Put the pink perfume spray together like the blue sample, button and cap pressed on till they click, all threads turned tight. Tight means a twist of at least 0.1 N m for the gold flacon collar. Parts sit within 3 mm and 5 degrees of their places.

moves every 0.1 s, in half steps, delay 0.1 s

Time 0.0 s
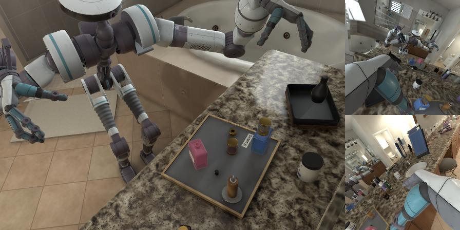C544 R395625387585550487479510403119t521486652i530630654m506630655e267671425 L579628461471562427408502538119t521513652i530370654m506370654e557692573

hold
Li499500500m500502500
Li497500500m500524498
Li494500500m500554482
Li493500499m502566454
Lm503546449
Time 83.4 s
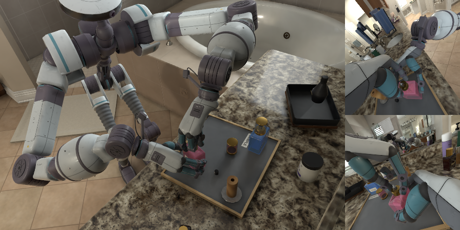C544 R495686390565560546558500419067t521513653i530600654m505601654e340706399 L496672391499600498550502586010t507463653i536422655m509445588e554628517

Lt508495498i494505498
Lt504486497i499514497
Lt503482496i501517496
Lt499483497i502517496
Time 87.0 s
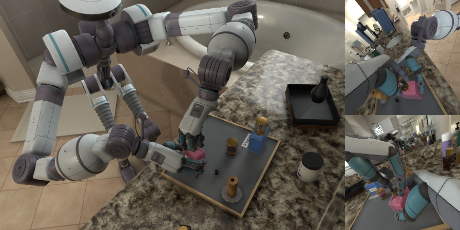C544 R495686390565560546558500418067t521513653i530600654m506601654e340705399 L496672391499600498550502586001t502458653i541428655m509445588e554628517

Lt514510500i487490500
Lt516509500i484492500
Lt512503499i489498499
Lt507493498i495508498
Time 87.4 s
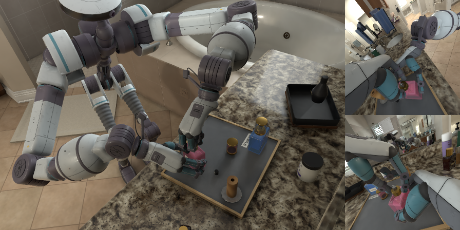C544 R495686390565560546558500419067t521513653i530600654m506601654e340705399 L496672391499600498550502586016t515467653i529418655m509445588e554628517

Lt504484497i500516497
Lt503482496i502517496
L500500500t499483496i503516496
Lt498483496i503516495
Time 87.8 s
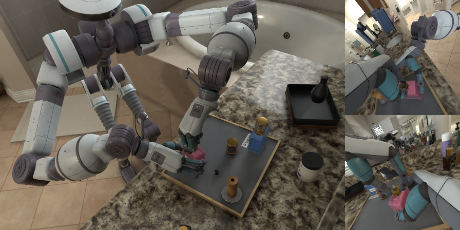C544 R495686390565560546558500419067t521513653i530600654m506601654e340705399 L496672391499600498550502586011t520465653i524422655m509445588e554628517

Lt498482496i504517495
Lt498481496i504517495
Lt499480496i504517495
Lt500479497i503518495
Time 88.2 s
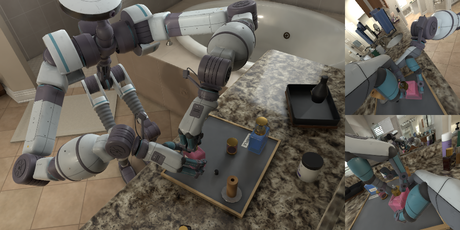C544 R495686390565560546558500418067t521513653i530600654m506601654e340705399 L496672391499600498550502586009t514464653i528424655m509445588e554628517

Lt502479497i502518495
Lt504479497i501518495
hold
Lt497498500i504501500
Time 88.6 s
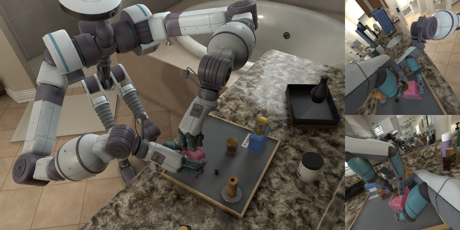C544 R495686390565560546558500418067t521514653i530600654m506601654e340705399 L496672391499600498550502586001t506458653i537429655m509445588e554628517

Lt495502500i504497500
Lt497503500i503496500
Lt503506500i497493500
Lt511510500i489491500
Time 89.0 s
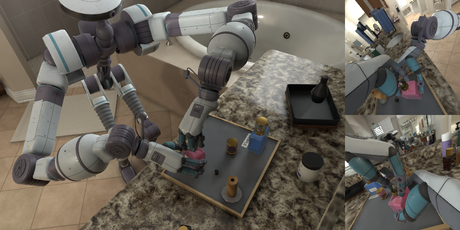C544 R495686390565560546558500419067t521513653i530600654m506601654e340705399 L496672391499600498550502586002t501458653i542428655m509445588e554628517

Lt516510500i484491500
Lt514506500i487495500
Lt509497499i493504499
Lt505487498i499513498
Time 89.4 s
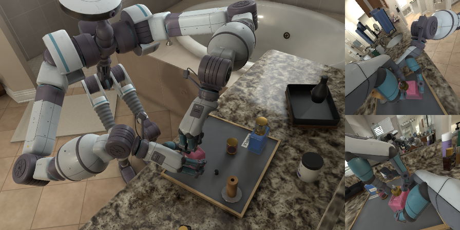C544 R495686390565560546558500419067t521513653i530600654m506601654e340705399 L496672391499600498550502586017t517468653i527418655m509445588e554628517

Lt503482496i501517496
Lt499483496i502516495
Lt498483496i503516495
Lt498482496i504516495
